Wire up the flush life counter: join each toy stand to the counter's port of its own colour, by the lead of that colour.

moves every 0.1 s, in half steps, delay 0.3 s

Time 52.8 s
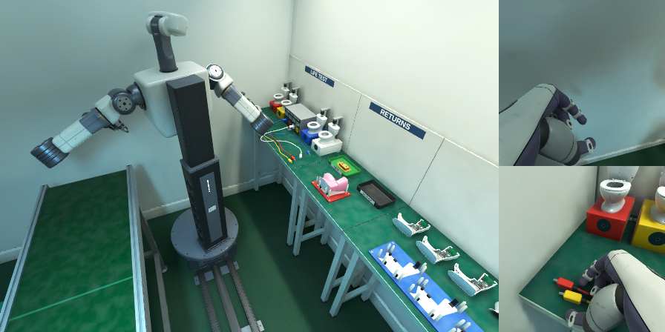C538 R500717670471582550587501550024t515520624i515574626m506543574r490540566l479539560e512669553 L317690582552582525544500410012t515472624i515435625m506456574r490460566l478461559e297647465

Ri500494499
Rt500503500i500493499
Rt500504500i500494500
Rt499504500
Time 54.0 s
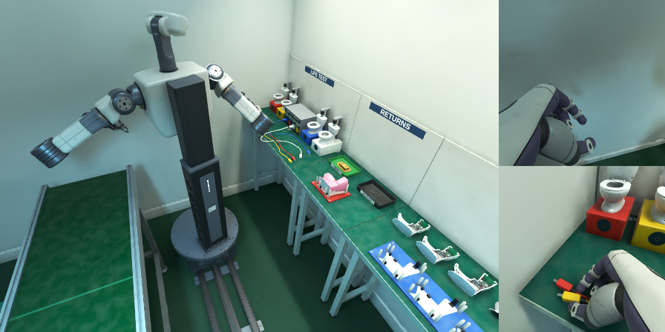C538 R500717670471582550587501550005t516531625i515561625m506543574r490540566l479539560e512669553 L317690582552582525544500410012t515472624i515435625m506456574r490460566l478461559e297647465

Rt501518493i504481492m500500497r500500497
Rt501521492i504478490m500500497l500500498
R500492500t501518493i502479491m500500497r500500497l500500498
R501476499t500510497i496487495m500500497l500500498
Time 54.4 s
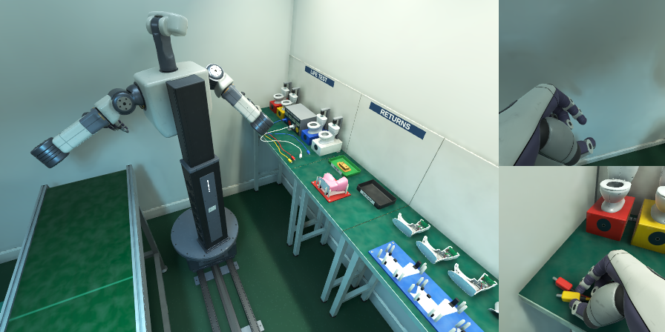C538 R500717670471582550587501550001t516534624i516557625m507544570r490540563l479539556e512669553 L317690582552582525544500410012t515472624i515435625m506456574r490460566l478461559e297647465

R504464496501508501500m500500497r500501497l500501498
R509464494503524503500m500500497l500501498
R510468490503540506500m500501498r499501498e460542500
R514470489503552509500m500501498r499501499l500501499e449554508
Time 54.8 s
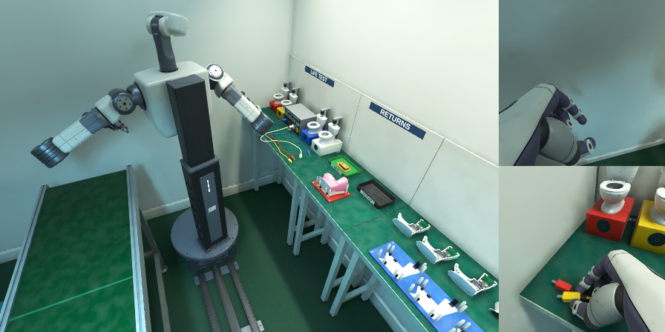C538 R500716670471582550587501550001t515535623i516558626m507544566r491540559l479540553e513668553 L317690582552582525544500410012t515472624i515435625m506456574r490460566l478461559e297647465

R520474486503560509500t501512496i502485495m500501499e446556517
R526480483504562510500r500502499l500501499
R530484482503562509500t501515495i503483493
R533486479501562510500t502518494i504481492e449548536
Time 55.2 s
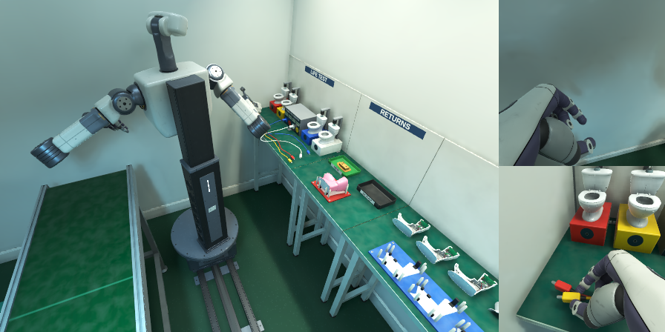C538 R503709668480580556596503529002t515534624i516558625m507545563r490541557l479541552e507674552 L317690582552582525544500410012t515472624i515435625m506456574r490460566l478461559e297647465

R536490479501562510500t502521493i504478491e454542542
R540494480504560510500t502523491i503476489e460536545
R543498481504562510500t503525490i501474487e459534549
R544498479503562509500t504522492i503478490e463530553
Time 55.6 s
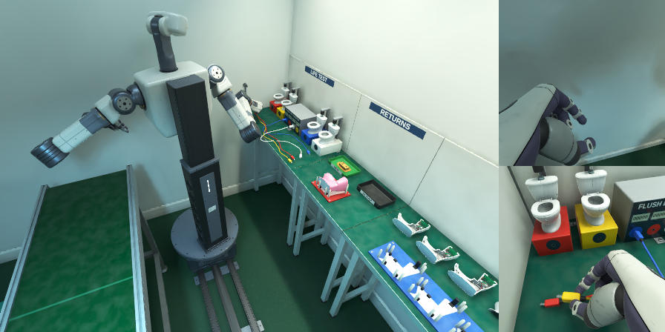C538 R509705665500578562599510488001t515534624i518556625m507545563r490543556l478542551e496684557 L317690582552582525544500410012t515472624i515435625m506456574r490460566l478461559e297647465

R544502482501562510500t503519493i503480491e467524558
R545504483503560509500t502512496i502488495e471520562
R545508486503562509500e471518568
R544512490503562509500i502488496e456520577
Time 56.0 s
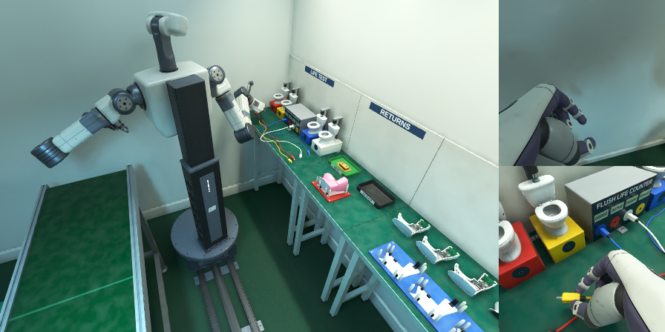C538 R518704661520577560585517450001t514534624i516556625m507545563r490543556l478542551e488691566 L317690582552582525544500410012t515472624i515435625m506456574r490460566l478461559e297647465

R538514496503556509500e446518582
R531516497503546509500t500512496e443514576
R525518500501530504500t500515495i503485494e453510555
R524520502t500512496i502487495e462506538
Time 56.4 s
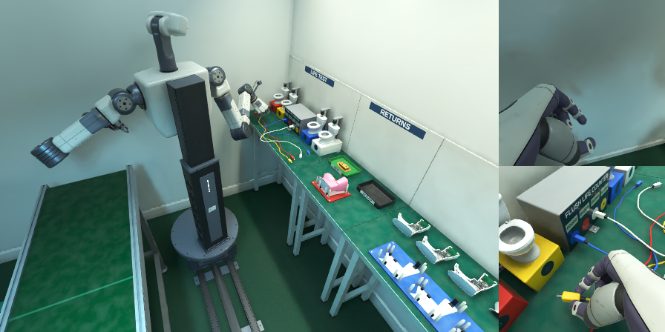C538 R527706657538578550557523421002t515534624i516556625m507545563r490543556l478542551e482695579 L317690582552582525544500410012t515472624i515435625m506456574r490460566l478461559e297647465

R520518503500504500500e474504520
hold
hold
hold
